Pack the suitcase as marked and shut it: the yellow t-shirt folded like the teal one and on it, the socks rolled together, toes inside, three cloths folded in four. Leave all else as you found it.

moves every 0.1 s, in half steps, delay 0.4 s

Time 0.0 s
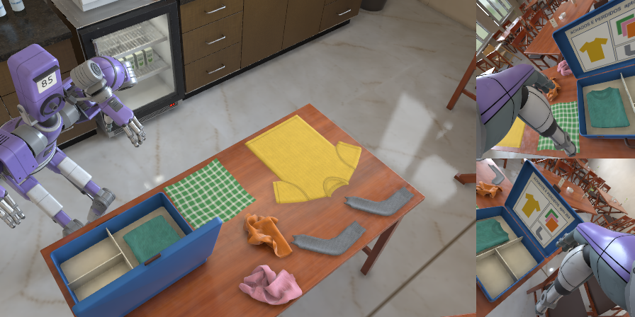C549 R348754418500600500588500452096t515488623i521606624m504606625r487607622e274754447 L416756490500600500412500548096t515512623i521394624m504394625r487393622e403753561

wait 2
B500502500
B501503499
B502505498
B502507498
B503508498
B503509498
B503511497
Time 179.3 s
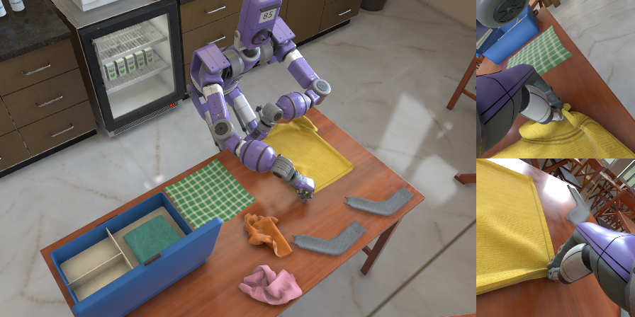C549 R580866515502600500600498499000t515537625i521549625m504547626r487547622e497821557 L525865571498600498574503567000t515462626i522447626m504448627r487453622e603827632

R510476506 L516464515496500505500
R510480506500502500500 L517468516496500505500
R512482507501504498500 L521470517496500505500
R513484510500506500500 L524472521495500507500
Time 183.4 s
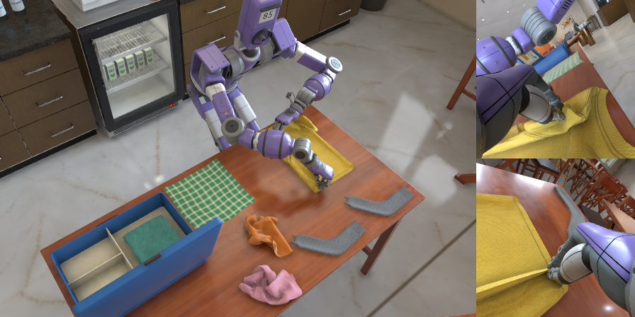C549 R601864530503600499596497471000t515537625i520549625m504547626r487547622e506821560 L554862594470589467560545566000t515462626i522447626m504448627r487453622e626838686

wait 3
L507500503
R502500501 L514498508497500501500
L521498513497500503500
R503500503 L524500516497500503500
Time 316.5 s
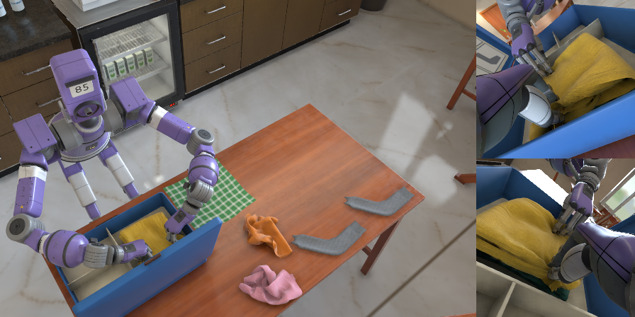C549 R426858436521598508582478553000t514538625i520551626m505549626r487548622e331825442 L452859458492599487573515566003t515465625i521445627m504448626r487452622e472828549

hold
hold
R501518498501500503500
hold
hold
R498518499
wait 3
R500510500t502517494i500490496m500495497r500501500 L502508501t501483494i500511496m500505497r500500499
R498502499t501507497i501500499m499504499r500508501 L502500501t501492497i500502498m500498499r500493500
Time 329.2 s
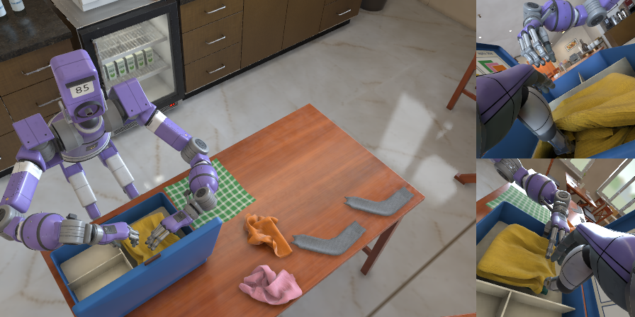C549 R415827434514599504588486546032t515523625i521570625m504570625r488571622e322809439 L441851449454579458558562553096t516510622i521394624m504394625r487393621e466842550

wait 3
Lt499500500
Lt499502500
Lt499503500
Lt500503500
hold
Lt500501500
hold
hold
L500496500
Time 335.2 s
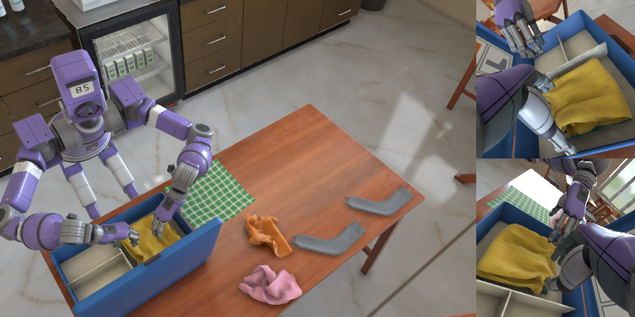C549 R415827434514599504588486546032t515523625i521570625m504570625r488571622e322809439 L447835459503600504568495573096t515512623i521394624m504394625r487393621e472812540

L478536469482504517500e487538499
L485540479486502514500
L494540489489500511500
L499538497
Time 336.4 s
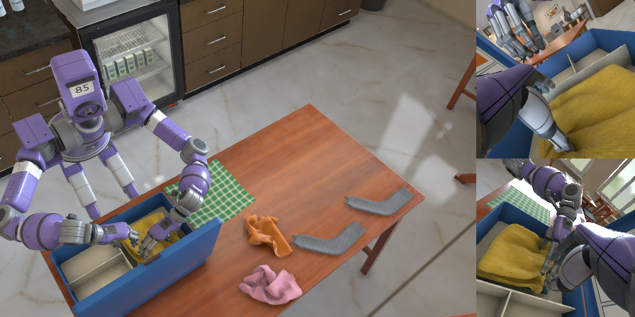C549 R415827434514599504588485546032t515523625i521570625m504570625r488571622e322808439 L437852445475594477569534564096t515512623i521394624m504394625r487393621e467832541

L518498514
L513488512504500495500
L509476510507500492500
L509466510511498489500
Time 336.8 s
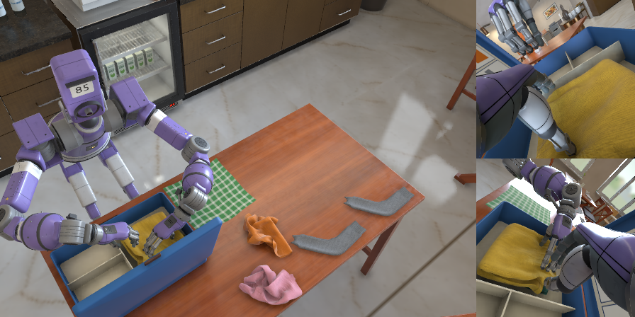C549 R415827434515599504588485546032t515523625i521570625m504570625r488571622e322808439 L441853448477595479570532564096t515512623i521394624m504394625r487393621e468831543

L507462514514496486500
L508460516516494483500e515450495
L511458522519492480500
L512456529522494479500
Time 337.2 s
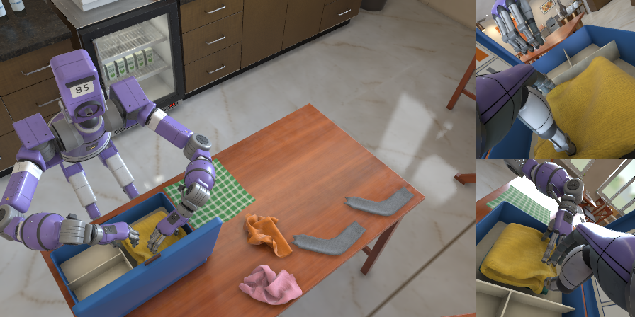C549 R415827434514599504588486546032t515523625i521570625m504570625r488571622e322808439 L443850451480596482571527565096t515512623i521394624m504394625r487393621e469829544

L513454531522494479500
L511464526518494483500
L509474521513496488500
L506486511
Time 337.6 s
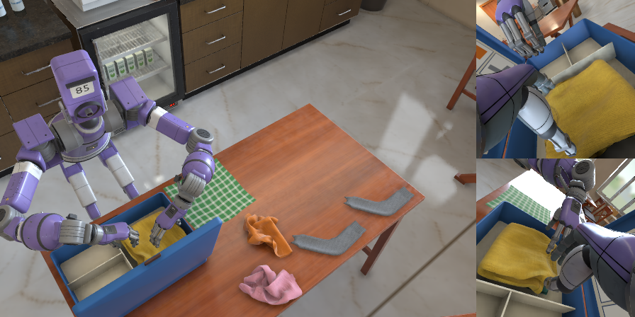C549 R415827434514599504588486546032t515523625i521570625m504570625r488571622e323809439 L446841456495600495570507571096t515512623i521394624m504394625r487393621e473816542

L501496503503500499500
hold
hold
hold
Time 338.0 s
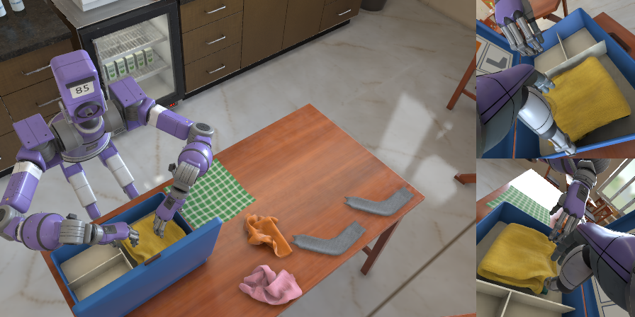C549 R415827434514599504588485546032t515523625i521570625m504570625r488571622e323809439 L449834461506600507567491573096t515512623i521394624m504394625r487393621e473810542

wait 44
L497508492494502504500
L493516484487504510500
L490524477482504517500
L490530472478506521500
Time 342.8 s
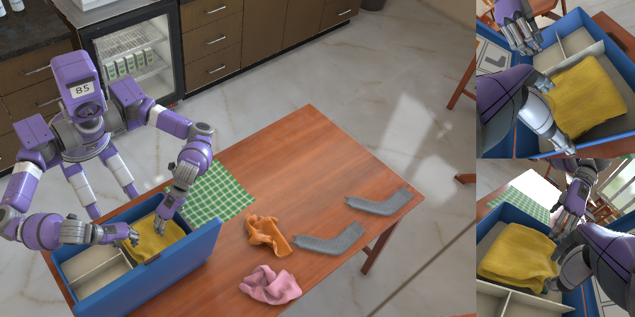C549 R415827434514599504588486546032t515523625i521570625m504570625r488571622e322809439 L449833462507599508567490573096t515512623i521394624m504394625r487393621e473809541

L489532470478506521500
L487534469478506521500
L489538474481506520500
L493544480484504517500
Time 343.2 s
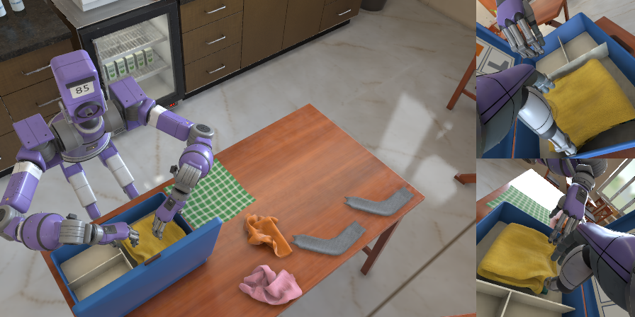C549 R415827434514599504588485546032t515523625i521570625m504570625r488571622e322809439 L448837458500600500569501572096t515512623i521394624m504394625r487393621e473814542

L495540485489502511500
L497534492493502506500
L497528497e496510505
L496522499
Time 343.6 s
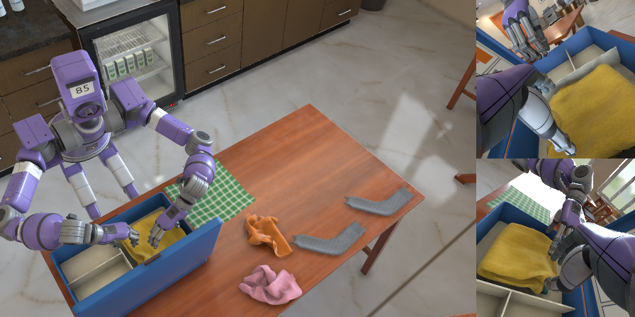C549 R415827434514599504588486546032t515523625i521570625m504570625r488571622e322809439 L444845451481597483571525566096t515512623i521394624m504394625r487393621e470827543

L493512495
L487506490500500500500
L484500487497500501500
L486498488
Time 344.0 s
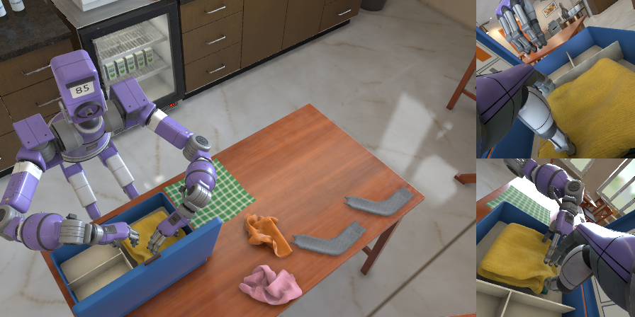C549 R415827434515599504588485546032t515523625i521570625m504570625r488571622e322808439 L443852449477595479570531564096t515512623i521394624m504394625r487393621e469830543

L489492491500500500500
L491486494503500499500
L493478497503500497500
L497470501505500493500
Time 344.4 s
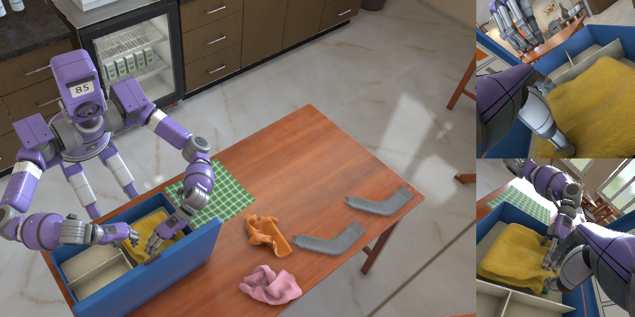C549 R415827434514599504588486546032t515523625i521570625m504570625r488571622e322808439 L440853447477595478570532564096t515513623i521394624m504394625r487393621e468831541

L505464515511498489500
L511462530515496484500
L518458542518494481500
L519458549521492480500
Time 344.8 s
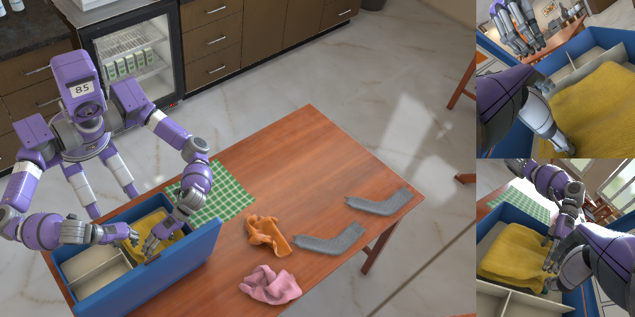C549 R415827434514599504588486546032t515523625i521570625m504570625r488571622e322808439 L439850446478596480571529564096t515513623i521394624m504394625r487393621e468828539

L518458551522492479500
L519458549522494479500
L517466539518496481500
L512476529513496488500e507464505
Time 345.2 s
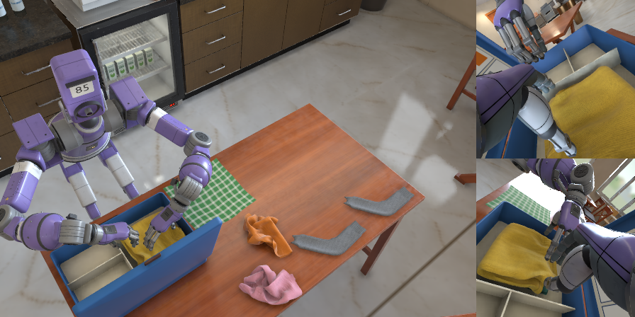C549 R415827434514599504588485546032t515523625i521570625m504570625r488571622e322808439 L442842452489599489571516569096t515513623i521394624m504394625r487393621e471821541

L505488515509498495500
hold
L500500500
hold
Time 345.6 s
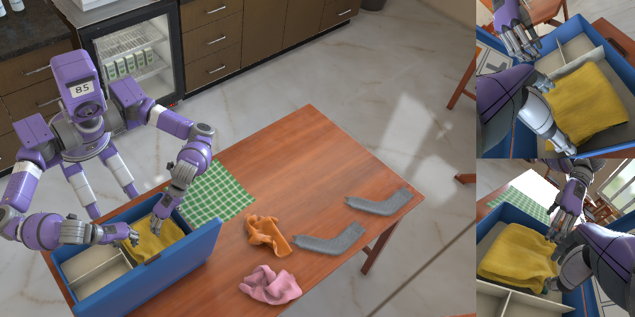C549 R415827434514599504588485546032t515523625i521570625m504570625r488571622e322808439 L446833463506600505568492573096t515513623i521394624m504394625r487393621e474810544

hold
hold
hold
hold
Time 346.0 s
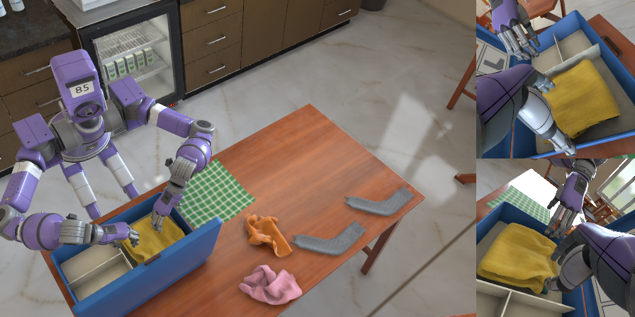C549 R415827434514599504588486546032t515523625i521570625m504570625r488571622e322808439 L447832465507599508567490573096t515513623i521394624m504394625r487393621e474809544

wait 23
L503514488494502504500
L506532474489506511500
L509546463482508517500
L508554458480510518500
L506556468483508515500
L505556483488504513500
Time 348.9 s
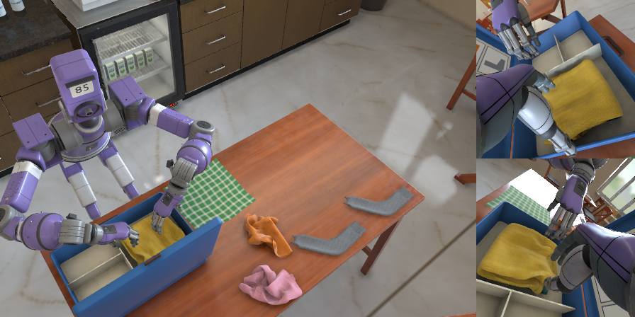C549 R415827434515599504588486546032t515523625i521570625m504570625r488571622e322808439 L447835462503600504569495572096t515513623i521394624m504394625r487393621e474812543

L503548493491502511500
L500542496490502509500
L498536495490502509500
L497526497489500511500
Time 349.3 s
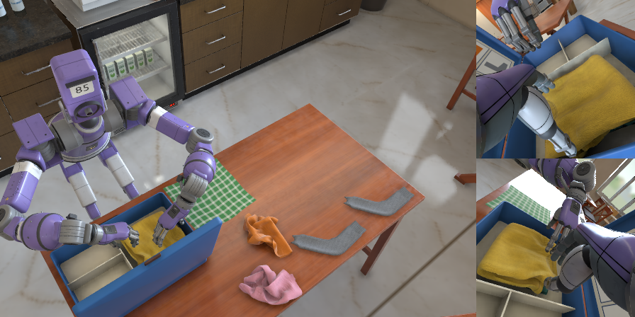C549 R415827434514599504588486546032t515523625i521570625m504570625r488571622e322808439 L448847455491599492573512568096t515513623i521394624m504394625r487393621e472822543

L494512498485500516500
L494500498481500520500
L495494496483500521500
L493492495484500519500e497518512
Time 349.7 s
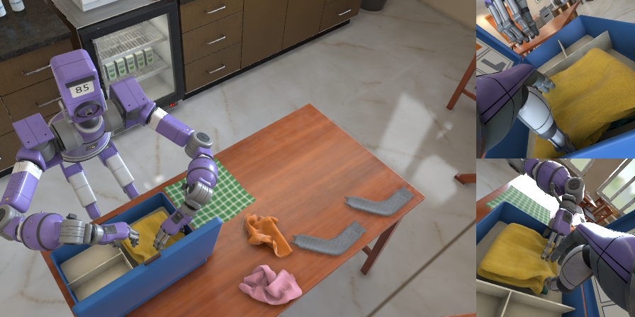C549 R415827434515599504588485546032t515523625i521570625m504570625r488571622e322808439 L448855453483597484572523566096t515513623i521394624m504394625r487393621e470829546

L490490494484500517500
L490490494485500516500
L490490494485500516500
L491492496487500516500t500499500
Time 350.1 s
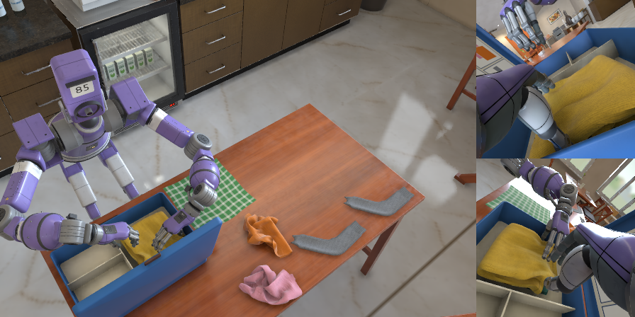C549 R415827434514599504588485546032t515523625i521570625m504570625r488571622e322808439 L446854452469591472567542561096t515513623i521394624m504394625r487393621e469834549

L496488499492500510500
L502486501
L507484505504500495500
L513484510510500491500
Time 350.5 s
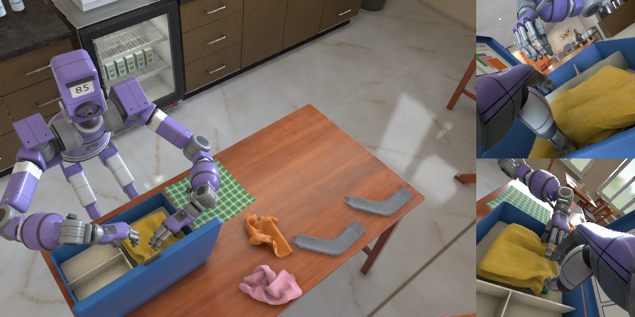C549 R415827434514599504588485546032t515523625i521570625m504570625r488571622e322808439 L443851451459583462561556556096t515513623i521394624m504394625r487393621e468839550

L515482510514500486500
L514478512516500481500
L509476510520500478500
L505474509521500476500
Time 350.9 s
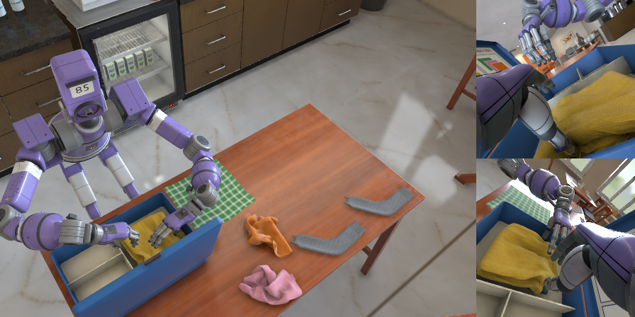C549 R415827434514599504588485546032t515523625i521570625m504570625r488571622e322808439 L444848451460584463562555556096t515512623i521394624m504394625r487393621e468838551

L503472508522500477500
L503472510522500477500
L504472510522496477500
L506472511522492477500e506446485
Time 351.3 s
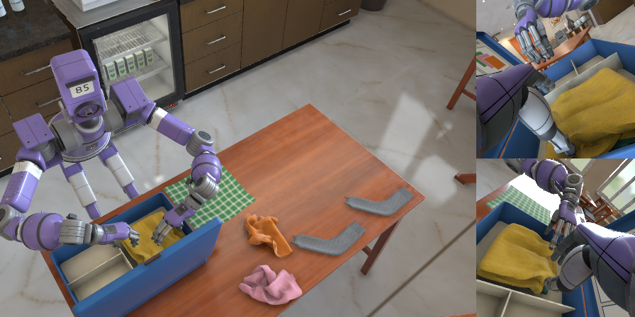C549 R415827434514599504588486546032t515523625i521570625m504570625r488571622e322808439 L448843454475594477569534563096t515512623i521394624m504394625r487393621e472827548

L504472510522490477500
L504474510522492479500
L503480508518494481500
L504486506512494486500
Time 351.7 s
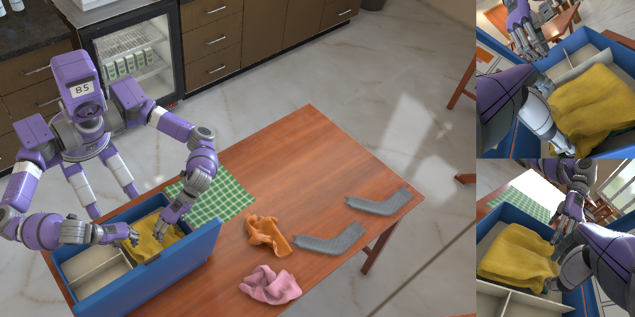C549 R415827434514599504588486546032t515523625i521570625m504570625r488571622e322808439 L449838457490599491572513569096t515512623i521394624m504394625r487393621e473820545

L503494503507498494500
hold
L500500500500500500500
hold
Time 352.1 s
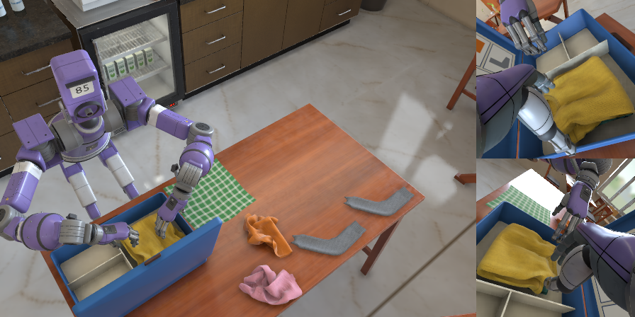C549 R415827434514599504588486546032t515523625i521570625m504570625r488571622e322809439 L451833460505600506568492573096t515512623i521394624m504394625r487393621e473810541

hold
hold
hold
hold
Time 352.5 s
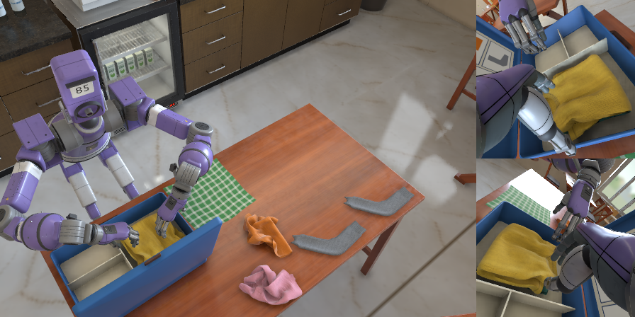C549 R415827434514599504588486546032t515523625i521570625m504570625r488571622e322809439 L451833460507599508567490573096t515512623i521394624m504394625r487393621e472808540

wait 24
L496512494496502505500
L494524489488506513500
L491536485482508517500
L492542484479508520500
L492550484479508520500
L497552486484506517500
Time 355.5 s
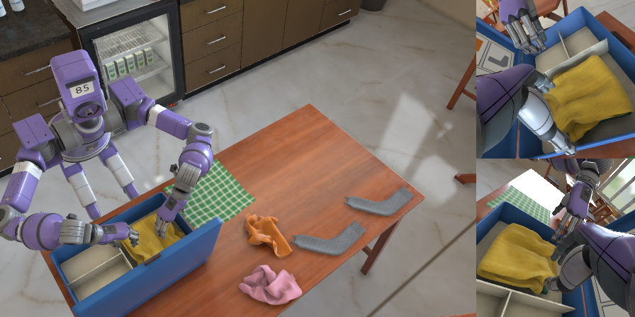C549 R415827434515599504588485546032t515523625i521570625m504570625r488571622e322809439 L450836459503600503569496572096t515512623i521394624m504394625r487393621e473811541

L499550491488504514500
L500544494489502511500
L500538496489500511500
L499530497489500511500e498524516
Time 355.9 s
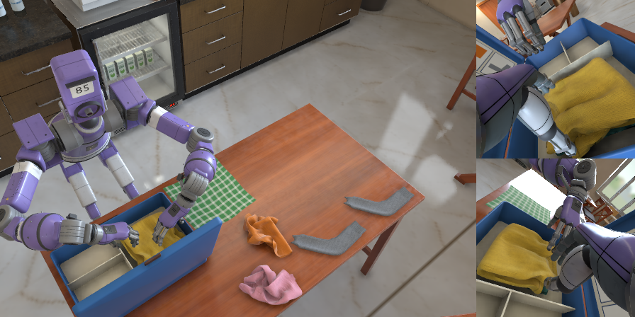C549 R415827434514599504588485546032t515523625i521570625m504570625r488571622e322809439 L448846455489599490572515568096t515512623i521394624m504394625r487393621e472822544

L496518499488500513500
L494508498485500516500
L493500495484500517500
L493492495484500517500
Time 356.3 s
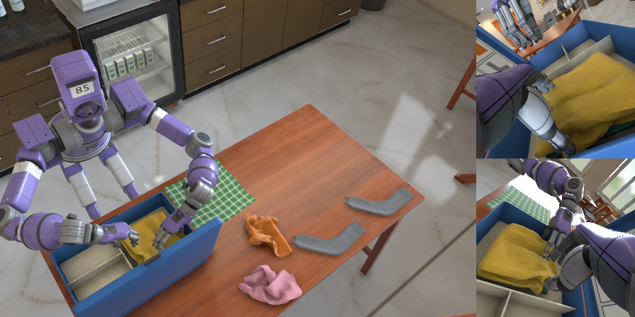C549 R415827434514599504588485546032t515523625i521570625m504570625r488571622e322809439 L448854453480596482571527565096t515512623i521394624m504394625r487393621e471829547

L490490494484500517500
L488492493485500516500
L488492493485500516500
L490492494487500516500
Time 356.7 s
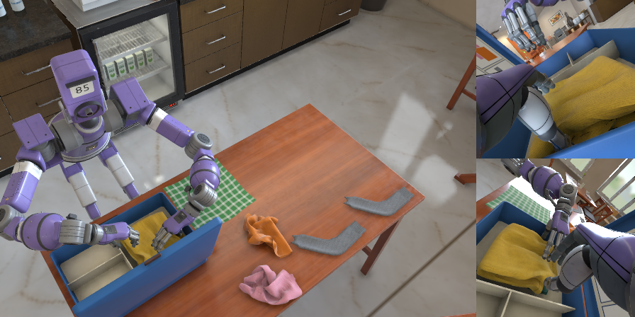C549 R415827434514599504588485546032t515523625i521570625m504570625r488571622e322809439 L446854452468590471566543561096t515512623i521394624m504394625r487393621e470835550

L493492495491500511500
L499488497493500506500
L501486503
L505486504503500499500
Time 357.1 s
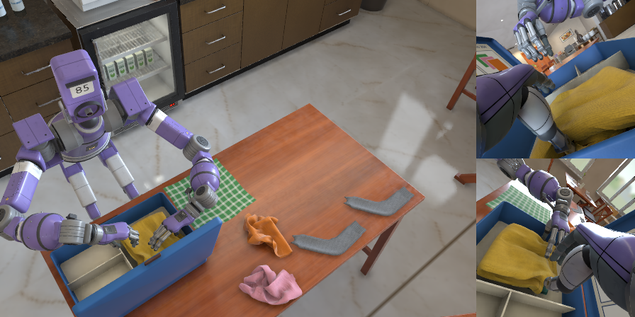C549 R415827434514599504588486546032t515523625i521570625m504570625r488571622e322809439 L443851450458582461560557556096t515512623i521394624m504394625r487393621e467840550

L511486509508500490500
L517484511512500486500
L516480513516500483500
L513480512519500480500
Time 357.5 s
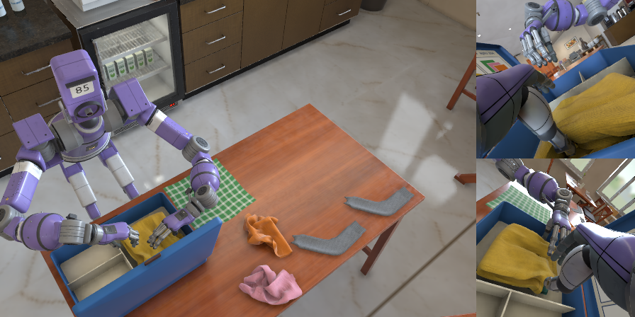C549 R415827434514599504588486546032t515523625i521570625m504570625r488571622e322809439 L443849450456580460559560554096t515512623i521394624m504394625r487393621e467840551

L509478510522500479500e517448490
L505476509522500477500e515444484
L503474510522500477500
L503474510522500477500
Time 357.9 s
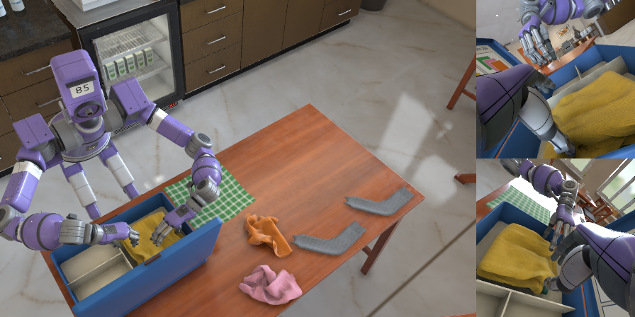C549 R415827434514599504588486546032t515523625i521570625m504570625r488571622e322809439 L447845453467589469566545560096t515512623i521394624m504394625r487393621e471832550

L505476509522496477500
L507474509522492477500
L506472511522492477500
L504476510522492479500
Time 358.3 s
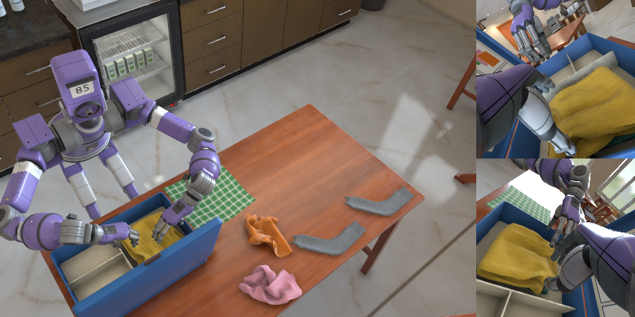C549 R415827434514599504588486546032t515523625i521570625m504570625r488571622e322809439 L448840456484598486572522566096t515512623i521394624m504394625r487393621e473821546

L503480508518494481500
L504486506512496487500
L501492503505498493500
L499498502
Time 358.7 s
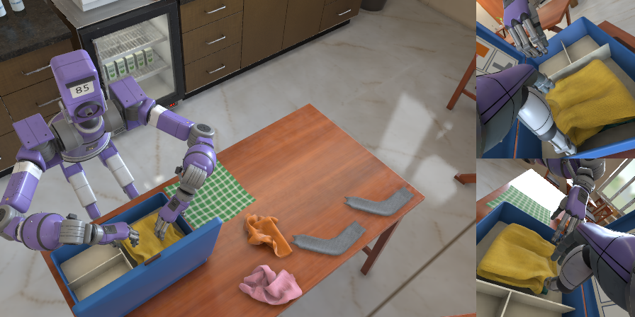C549 R415827434514599504588486546032t515523625i521570625m504570625r488571622e322809439 L450835459499600500570500572096t515512623i521394624m504394625r487393621e473813543

hold
hold
hold
hold
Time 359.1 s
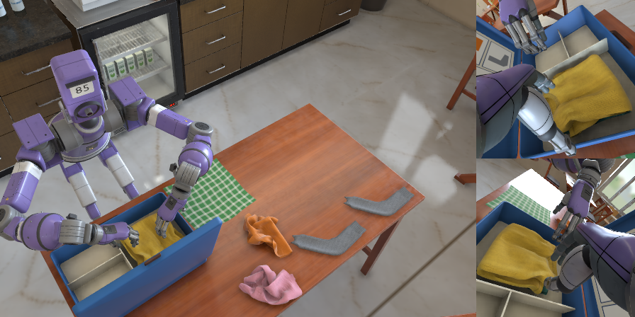C549 R415827434514599504588486546032t515523625i521570625m504570625r488571622e322809439 L451833460507599507567490573096t515512623i521394624m504394625r487393621e472808540

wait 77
B500502500
B500506500
R502500501 L502500501 B501509500
B501511500
B501514500
B501517500
